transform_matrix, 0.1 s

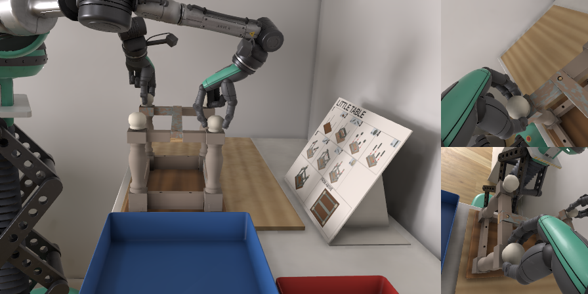R 437 -438 248, 0 -2 -100, -70 71 -1, 32, tips 15 24 124, 24 70 125, 6 73 126, -10 41 65, -21 39 59. L 376 -99 248, 0 0 -100, -48 -88 0, 34, tips 16 -21 124, 24 -70 125, 6 -70 125, -10 -40 66, -21 -39 59. Base. Camera 25 -1293 459, 43 86 -27, 90 -44 4
right matrix: -0.714 -0.700 0.005 0.437 -0.700 0.714 -0.015 -0.438 0.007 -0.014 -1.000 0.248; gripper: 0.032; thumb: 0.015 0.024 0.124; index: 0.024 0.070 0.125; middle: 0.006 0.073 0.126; ring: -0.010 0.041 0.065; little: -0.021 0.039 0.059
left matrix: 0.877 -0.480 -0.002 0.376 -0.480 -0.877 -0.005 -0.099 0.001 0.005 -1.000 0.248; gripper: 0.034; thumb: 0.016 -0.021 0.124; index: 0.024 -0.070 0.125; middle: 0.006 -0.070 0.125; ring: -0.010 -0.040 0.066; little: -0.021 -0.039 0.059
base: 0.000 0.000 0.000

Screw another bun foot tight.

right matrix: -0.907 -0.421 0.007 0.436 -0.421 0.907 -0.012 -0.437 -0.001 -0.013 -1.000 0.249; gripper: 0.017; thumb: 0.016 0.033 0.122; index: 0.023 0.066 0.124; middle: 0.006 0.064 0.124; ring: -0.009 0.041 0.063; little: -0.020 0.039 0.056
left matrix: 0.673 -0.739 -0.004 0.376 -0.739 -0.673 -0.004 -0.097 0.000 0.005 -1.000 0.248; gripper: 0.018; thumb: 0.016 -0.037 0.121; index: 0.023 -0.064 0.124; middle: 0.006 -0.066 0.124; ring: -0.010 -0.040 0.063; little: -0.020 -0.039 0.056
